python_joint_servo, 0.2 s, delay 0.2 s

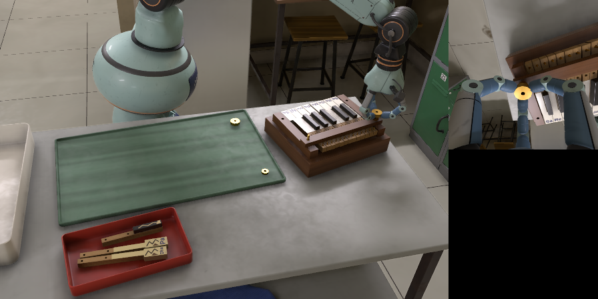R joints 30 53 51 5 67 169, 562 -335 93, 0 0 -100, -93 36 0, 22, tips 0 -20 131, 17 9 132, -16 9 132. Torso joints 251. Base. Camera 192 -1398 818, -2 78 -63, 100 4 1
arm.servo_j([0.526, 0.932, 0.894, 0.088, 1.177, 2.951])
arm.gripper.move(0.022)
arm.move_thumb(0.000, -0.020, 0.131)
arm.move_index(0.017, 0.009, 0.132)
arm.move_middle(-0.016, 0.009, 0.132)
torso.move(0.251)
base.move(0.000, 0.000, 0.000)

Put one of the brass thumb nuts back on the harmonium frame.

arm.servo_j([0.527, 0.931, 0.897, 0.089, 1.174, 2.787])
arm.gripper.move(0.028)
arm.move_thumb(0.000, -0.023, 0.132)
arm.move_index(0.019, 0.009, 0.132)
arm.move_middle(-0.019, 0.010, 0.132)
